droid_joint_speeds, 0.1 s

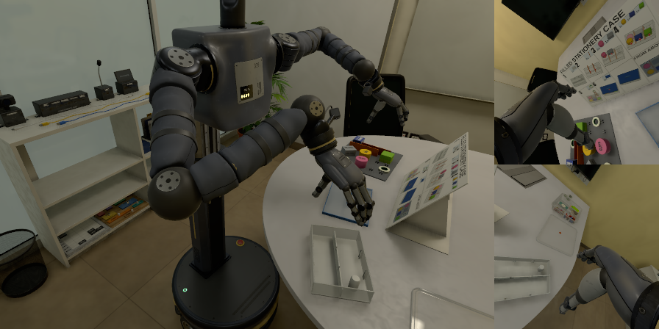R joints 58 39 -61 125 37 -97 68, 494 -123 300, 0 0 -100, 100 0 0, 96, tips 15 -12 123, 21 106 124, 4 106 125, -13 107 122, -28 104 102. L joints 68 99 -81 132 40 -67 64, 410 470 297, 0 24 -97, -93 -35 -9, 96, tips 15 12 123, 21 -106 124, 4 -106 125, -13 -107 122, -28 -104 102. Torso joints 780. Base. Camera 653 -647 705, -55 66 -52, 76 65 2

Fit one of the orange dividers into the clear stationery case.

[0.03, 0.00, 0.02, 0.00, 0.04, -0.02, -0.01, 0.00, 0.000, 0.000, 0.000, 0.000, 0.000, 0.000, 0.000, 0.000, 0.000, 0.000, 0.000, 0.000, 0.000, 0.000, 0.000, 0.53, 0.34, -0.65, 0.00, -0.06, 0.06, 0.28, 0.00, 0.000, 0.000, 0.000, 0.000, 0.000, 0.000, 0.000, 0.000, 0.000, 0.000, 0.000, 0.000, 0.000, 0.000, 0.000, -0.015, 0.000, 0.000, 0.00]
